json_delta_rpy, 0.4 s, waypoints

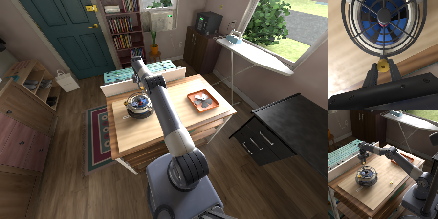R 737 32 187, 0 0 -100, 22 98 0, 28. Base. Head -22 52. Camera 12 126 796, 57 -23 -79, -37 -93 0

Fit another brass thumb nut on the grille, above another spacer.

{"arm": {"position": {"x": 0.0, "y": 0.4, "z": -20.4}, "rotation": {"roll": 0.4, "pitch": -0.2, "yaw": 0.0}, "grip": 0.19}, "head": {"pan": 0.2, "tilt": -0.2}}
